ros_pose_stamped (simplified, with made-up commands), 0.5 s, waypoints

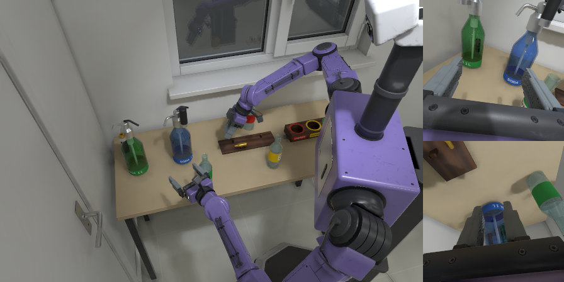R 470 -300 163, 41 22 -89, -30 95 9, 32. L 574 -16 197, 77 -63 -14, -63 -78 0, 94. Base. Camera 292 617 1075, 18 -67 -72, -97 -25 -2
right_pose: {position: {x: 0.4696, y: -0.3003, z: 0.1626}, orientation: {x: -0.139, y: 0.961, z: 0.080, w: 0.225}}
right_gripper: {position: 0.0323}
left_pose: {position: {x: 0.5742, y: -0.0157, z: 0.1974}, orientation: {x: 0.710, y: -0.253, z: 0.620, w: 0.219}}
left_gripper: {position: 0.0937}
base: {forward: 0.0000, left: 0.0000, turn_left: 0.000}

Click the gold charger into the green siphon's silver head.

right_pose: {position: {x: 0.4078, y: -0.3771, z: 0.0808}, orientation: {x: -0.229, y: 0.926, z: 0.073, w: 0.291}}
left_pose: {position: {x: 0.5745, y: -0.0154, z: 0.1971}, orientation: {x: 0.710, y: -0.253, z: 0.620, w: 0.219}}
left_gripper: {position: 0.0940}
